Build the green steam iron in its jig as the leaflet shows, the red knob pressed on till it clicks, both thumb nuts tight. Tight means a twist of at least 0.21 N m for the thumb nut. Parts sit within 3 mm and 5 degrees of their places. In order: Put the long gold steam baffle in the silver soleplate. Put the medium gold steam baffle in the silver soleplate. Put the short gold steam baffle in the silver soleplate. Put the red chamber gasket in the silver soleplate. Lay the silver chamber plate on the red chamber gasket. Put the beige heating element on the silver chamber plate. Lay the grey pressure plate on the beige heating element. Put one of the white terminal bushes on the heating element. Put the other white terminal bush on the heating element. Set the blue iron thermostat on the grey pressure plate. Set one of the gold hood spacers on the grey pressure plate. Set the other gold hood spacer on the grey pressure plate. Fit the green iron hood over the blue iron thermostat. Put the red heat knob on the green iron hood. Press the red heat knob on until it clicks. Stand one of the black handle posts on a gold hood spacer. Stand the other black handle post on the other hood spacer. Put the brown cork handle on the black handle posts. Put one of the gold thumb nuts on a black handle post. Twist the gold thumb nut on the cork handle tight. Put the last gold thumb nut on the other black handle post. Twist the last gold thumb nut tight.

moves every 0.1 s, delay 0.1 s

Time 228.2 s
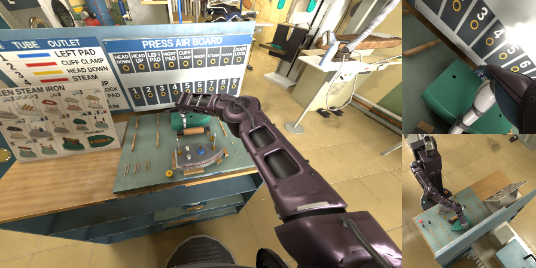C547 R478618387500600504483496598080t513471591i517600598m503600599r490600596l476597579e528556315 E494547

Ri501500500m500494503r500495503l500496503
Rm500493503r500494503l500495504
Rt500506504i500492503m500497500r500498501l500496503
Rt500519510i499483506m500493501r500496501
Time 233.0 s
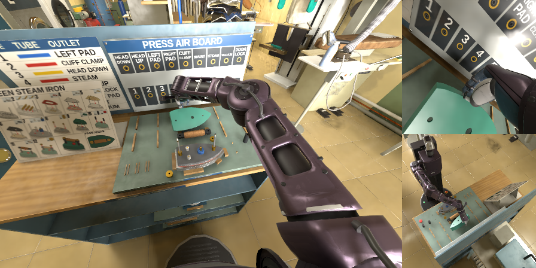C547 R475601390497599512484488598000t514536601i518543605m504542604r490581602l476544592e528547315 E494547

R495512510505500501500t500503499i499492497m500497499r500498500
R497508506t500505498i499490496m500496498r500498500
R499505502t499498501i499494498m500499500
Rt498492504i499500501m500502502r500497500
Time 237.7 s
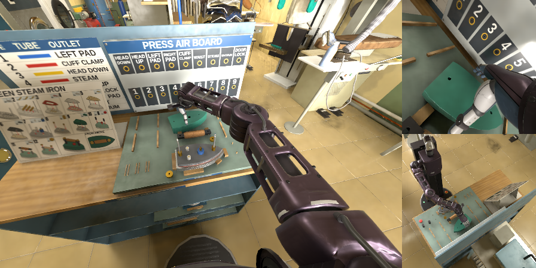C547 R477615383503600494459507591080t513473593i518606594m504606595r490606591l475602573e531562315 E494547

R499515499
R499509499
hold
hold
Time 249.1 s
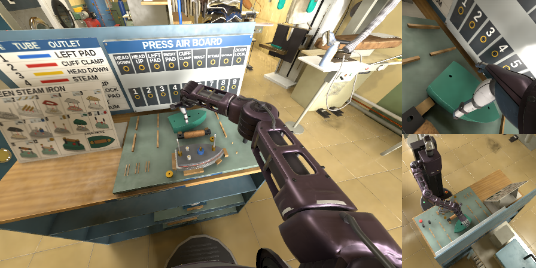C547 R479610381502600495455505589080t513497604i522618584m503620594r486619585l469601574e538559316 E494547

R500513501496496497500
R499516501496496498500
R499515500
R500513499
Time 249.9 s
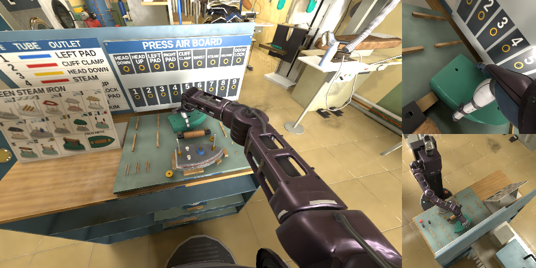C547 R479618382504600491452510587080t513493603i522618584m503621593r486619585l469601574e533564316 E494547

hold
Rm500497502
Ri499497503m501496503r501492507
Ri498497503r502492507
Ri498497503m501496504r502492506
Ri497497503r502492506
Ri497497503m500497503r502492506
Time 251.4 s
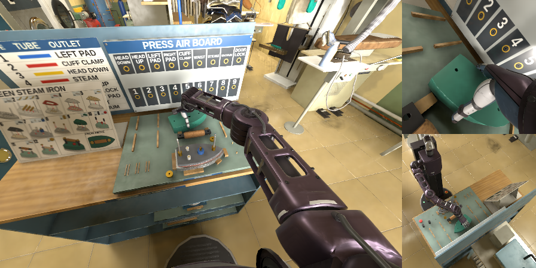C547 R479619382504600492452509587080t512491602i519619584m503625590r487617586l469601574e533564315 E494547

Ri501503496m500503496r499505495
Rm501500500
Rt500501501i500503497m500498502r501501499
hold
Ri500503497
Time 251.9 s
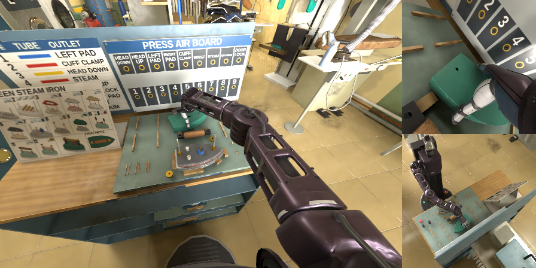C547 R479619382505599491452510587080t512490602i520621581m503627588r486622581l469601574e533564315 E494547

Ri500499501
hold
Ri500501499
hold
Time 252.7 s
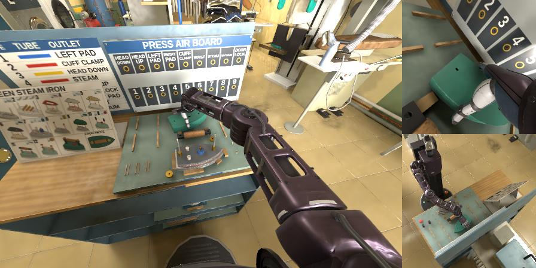C547 R479617382505599491452510587080t512491603i520621580m503626589r486622581l469601574e533563315 E494547

R508485498507504499500i501499501
R514488499511507498500r499500501
R517492500514508498500i502500500m500501499
R518494500515508498500
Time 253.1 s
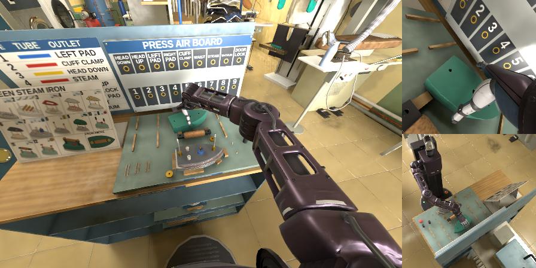C547 R483612382506600501458502591080t513491603i521620582m503626589r486623581l469601574e543559316 E494547

R515496499514507499500
R509497499509505499500r500500499
R503499499
Rr500501498
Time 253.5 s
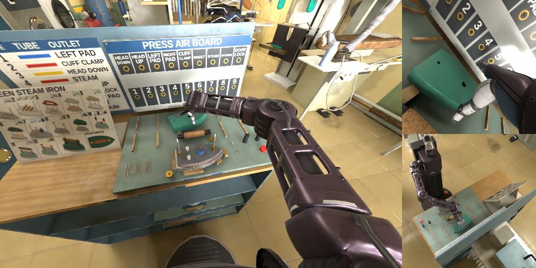C547 R489611383508598516465487593080t513491603i522620582m503627588r485621583l469601574e548558316 E494547

Rr500503496
hold
Rt500506502i499494507r501496504
Rt499511502i498495506r502488512
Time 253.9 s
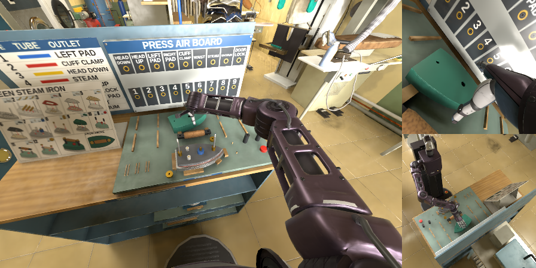C547 R489611383509598516466488593080t513493603i522619583m503627588r486620585l469601574e548558316 E494547

Ri497488511r503486512
Rt500506501i498485511r502491507
Rt500502500i499484510r501493504
Rt500499500i499483508r500493503
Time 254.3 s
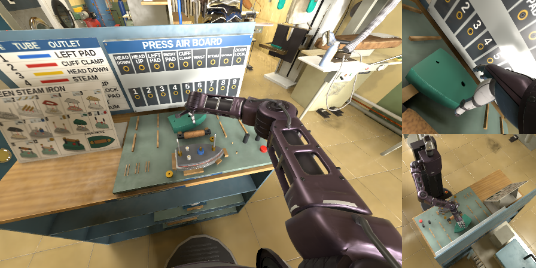C547 R489611383509598516466488593080t512502605i519602597m503627588r489605597l469601574e548558316 E494547

Ri499483507r500494503
Ri499482505r501493503
Ri499483503r501493502
hold
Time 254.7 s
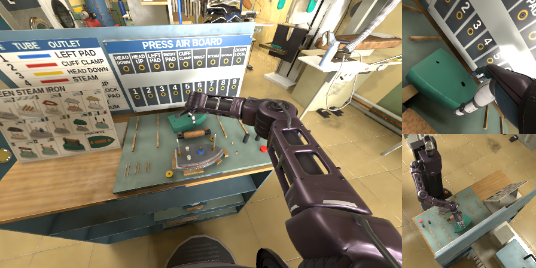C547 R489611383509598516465488593080t512501605i518579604m503627588r489595601l469601574e548558316 E494547

Ri500495501r500497500
hold
hold
R500504497t500497499
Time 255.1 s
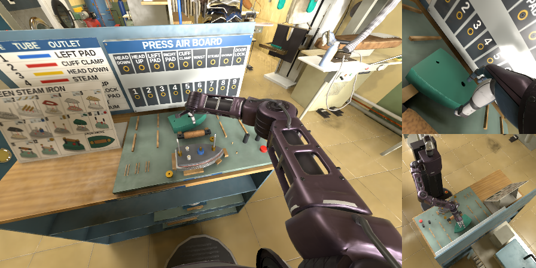C547 R489611383509598516465488593080t512501605i518574605m503627588r489592601l469601574e548558316 E494547

R500509495t500498499
R500511496
R500510498t500501500
R499509499
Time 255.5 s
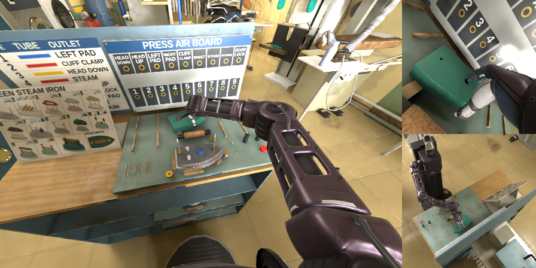C547 R489615382509598516465488593080t512499604i518574605m503627588r489592601l469601574e549560315 E494547

R499508499
hold
hold
hold
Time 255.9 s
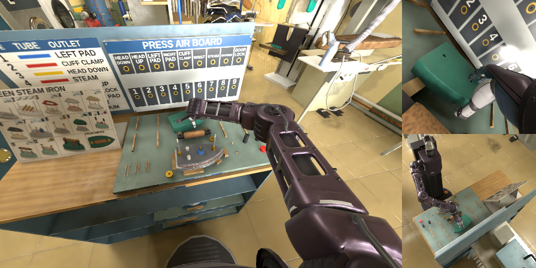C547 R489617382509598516466488593080t512500604i518574605m503627588r489592601l469601574e548562315 E494547

hold
Ri500501499
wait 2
Ri500501500
Rt499508502i500500501
Rt500525502
Rt500527501i500491500
Ri500488500
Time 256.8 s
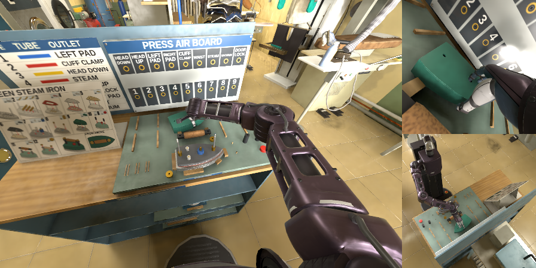C547 R489617382509598516466488593068t511518607i518572605m503627588r489592601l469601574e548562315 E494547

Rt500512499
Rt500509500
Rt499509499
Rt499507499
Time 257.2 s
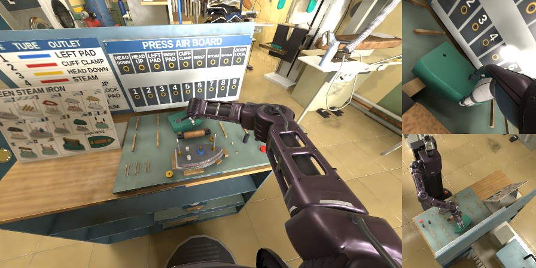C547 R489617382509598516466488593067t510519607i518571606m503627588r489592601l469601574e548561315 E494547

Rt499504499
Rt500505499
Rt501507499
hold
hold
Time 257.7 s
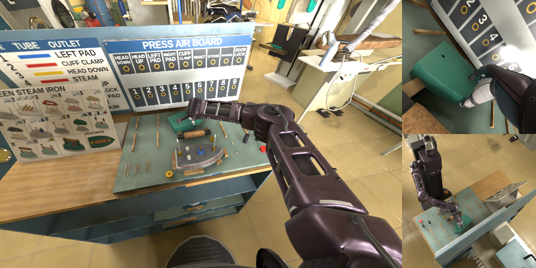C547 R489617382509598516466488593067t509518607i518570606m503627588r489592601l469601574e548561315 E494547

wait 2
R499497498
R499494498
R499490499
R499488499
R499487499
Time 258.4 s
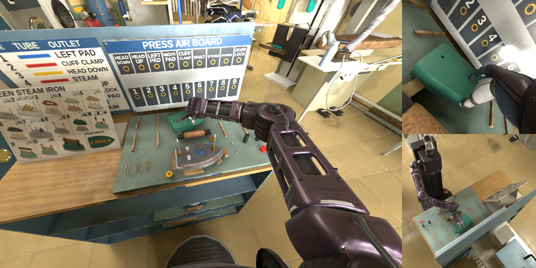C547 R489615382509598516466488593068t509518607i518570606m503627588r489593601l469601574e549560315 E494547

R499487499
R499490499
hold
hold
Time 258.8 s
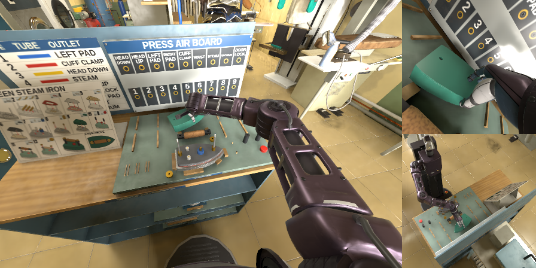C547 R489611382509598516465488593068t509518607i518570606m503627588r489593601l469601574e549558316 E494547

hold
hold
R499499498
hold
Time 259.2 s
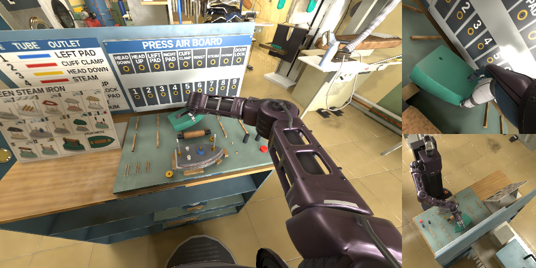C547 R489611382509598516465488593068t509518607i518570606m503627588r489593601l469601574e549558315 E494547

hold
hold
R499488499
R499477499
R500469497
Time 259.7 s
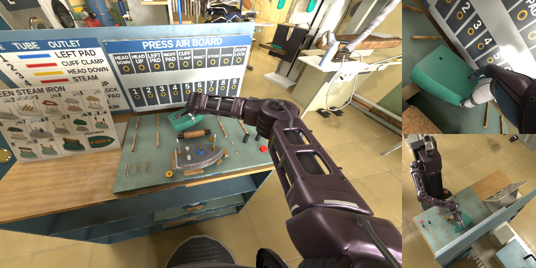C547 R489608382509598516465488593068t508518607i518570606m503627588r489593601l469601574e550556315 E494547

R500468493
R501467485500504502500
R502469478500508503500
R503470471500511503500e513480496
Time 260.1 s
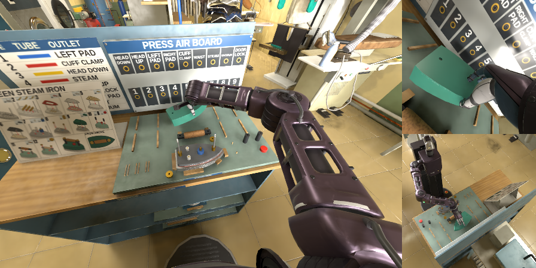C547 R490596378508598516469487594068t508518607i518570606m503627588r489593601l469601574e553549315 E494547

R504471467500512503500e510471495
R504471465500512503500e507463493
R504473465500512503500e505460491
R505474465500512503500e502459489
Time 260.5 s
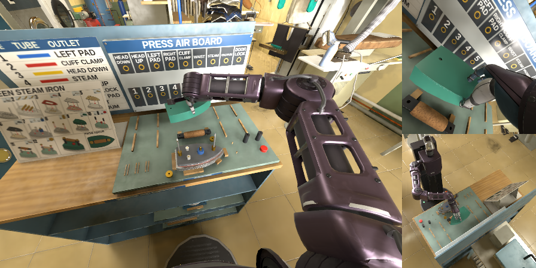C547 R491585366506599515484486598068t508518607i518570606m503627588r489593601l469601574e557536312 E494547

R505476463500513503500e501457486
R505481461500509502500e501458484
R506486458499505501500e502460482
R506493457e502464481
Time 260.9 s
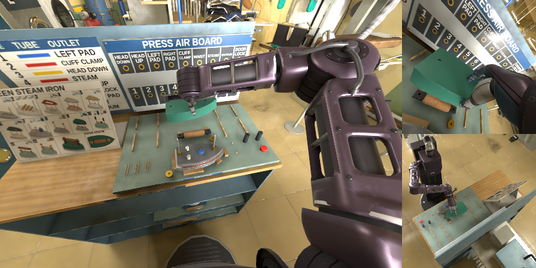C547 R494577352504599515498485599068t508518607i518570606m503627588r489593601l469601574e558520307 E494547

R507498458e500467481
R505503465e496473484
R503506475e494480488
R501505486e495489493
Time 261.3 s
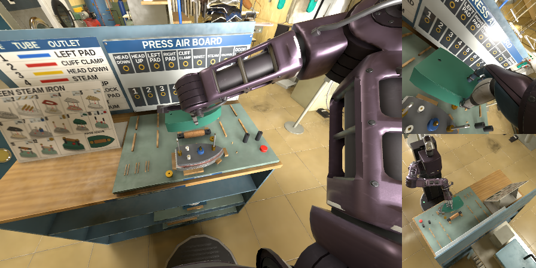C547 R496577338504599515499485599068t508518607i518570606m503627588r489593601l469601574e557510301 E494547

hold
R499500498500500500500
hold
hold
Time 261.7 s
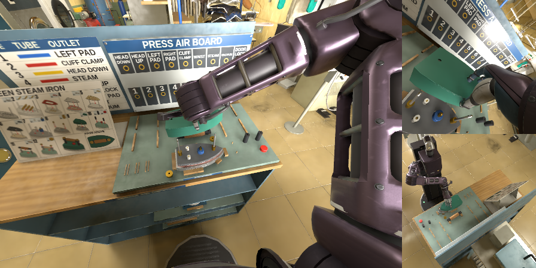C547 R497578335504599514499486599068t508518607i518570606m503627588r489593601l469601574e557508300 E494547

hold
hold
hold
hold
hold
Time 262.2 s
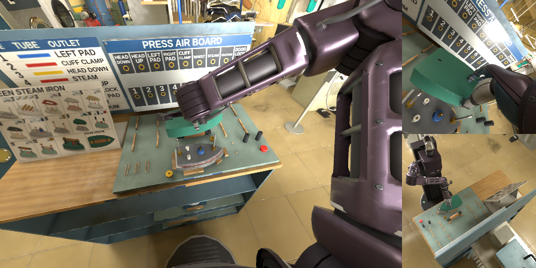C547 R497578335504599514499486599068t508518607i518570606m503627588r489593601l469601574e557508300 E494547

hold
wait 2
R502499490501500501500t501508499r500500501e501492494
R507499480502500503500e504486488
R511499471502500504500t500508499r499499501e508486486
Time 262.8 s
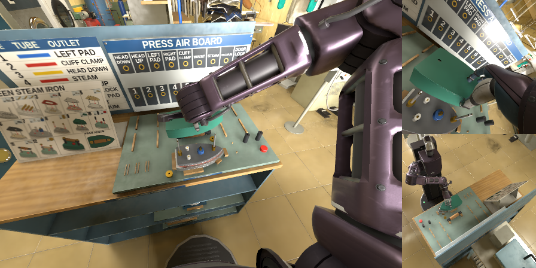C547 R498578332503599515499485599068t508518606i518570606m503627588r490593602l469601574e557506297 E494547

R511501469502499504500e508488487
R509510475r499498500e499492493
R504520485t502508500e492501503
R501525494500500500500e490509511
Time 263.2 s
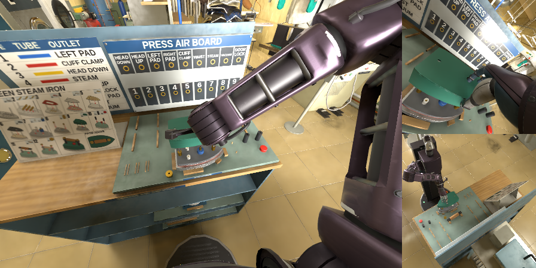C547 R502582323499598517499483599068t507517606i518570606m503627588r489592602l469601574e557503296 E494547

R499523499e492512512
R499513500
hold
R499499498
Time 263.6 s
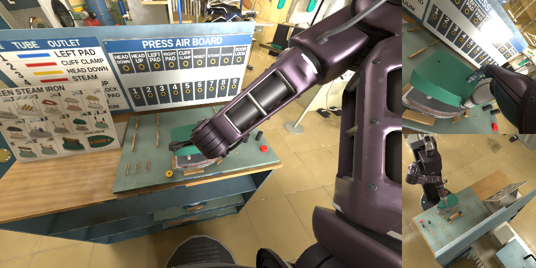C547 R502588323499599517499483599069t507517607i518570606m503627588r489591602l469601574e555506298 E494547

R499499498
hold
hold
R499501503500500503500
R499503506501501505500
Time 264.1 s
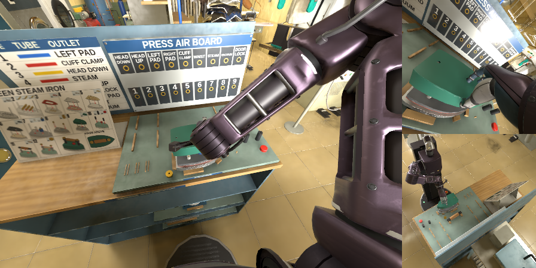C547 R502588323499599517499483599069t507517607i518570606m503627588r489591602l469601574e556507299 E494547

R499504505
R499503502500500502500
R498503499500500501500
R498502499500500500500
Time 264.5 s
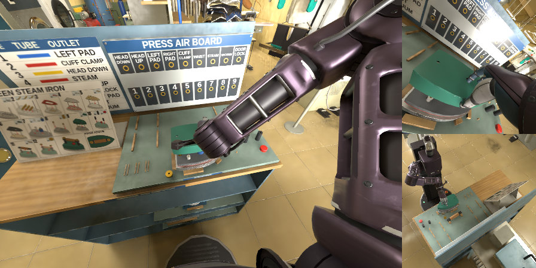C547 R502589325494598517500483599069t507517607i518570606m503627588r489591602l469601574e557509300 E494547

R498502499499501496500
R497501500498501491500
R496502499497502488500
R496502500497502488500
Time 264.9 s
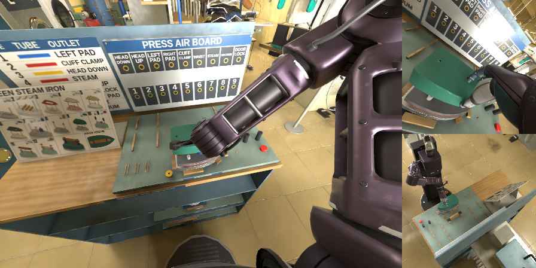C547 R501590325502599515500485599068t507517607i518570606m503627588r488592602l469601574e552508300 E494547

R498501500498501492500
R499501499499500496500
hold
hold
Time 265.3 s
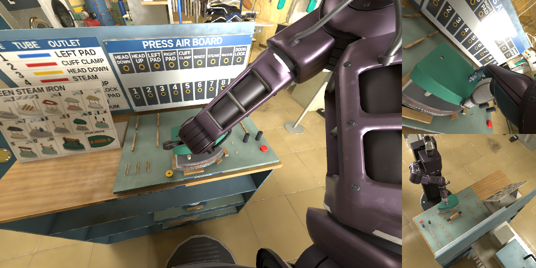C547 R501590325511598513501487599068t508518607i518569606m503627588r488592601l469601574e548507300 E494547

hold
Ri500490499r502501500l503495505
Rt503508500i500489499l504496504
Rr503501500l502496505
Rl500486509
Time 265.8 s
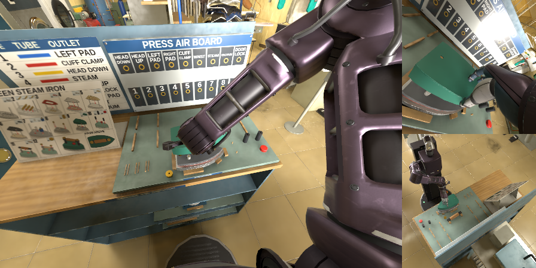C547 R501591325511598513501487599067t508518607i519569606m503627588r490593601l472597578e548507300 E494547

Rl495485509
Rr500499500l496484508
Rr498498501l497483505
Rr497497501l501484504
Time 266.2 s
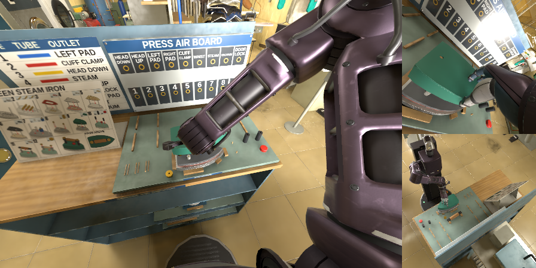C547 R501590325512598513501487599067t508517607i519568606m503627588r490593601l468577589e548507300 E494547

Ri499490499r497496501l503485502
Rr497495501l506486500
Rt502509499r498496501l506486499
Rr500496501l506487498
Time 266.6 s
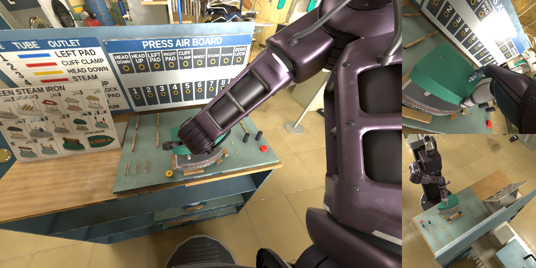C547 R501590325512598513500487599068t508517607i518568606m503627588r487592601l473557591e548506300 E494547

hold
R499499500499500501500
R499496500499500502500
R499494498498500503500
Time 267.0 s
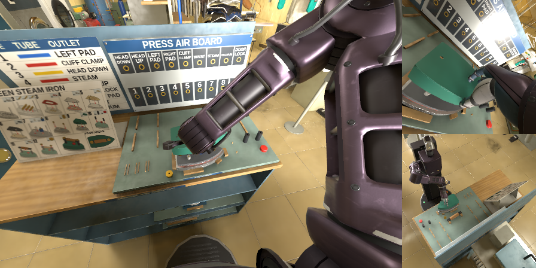C547 R501590325511599512500488599068t508516607i518568606m503627588r487590602l477549589e549506300 E494547

R500494496498501503500t503510499r503504499l505488494
R500497495498501502500r505506499
R500499496499500501500t503510499r506506498l505489493
Rr504504499l503493494
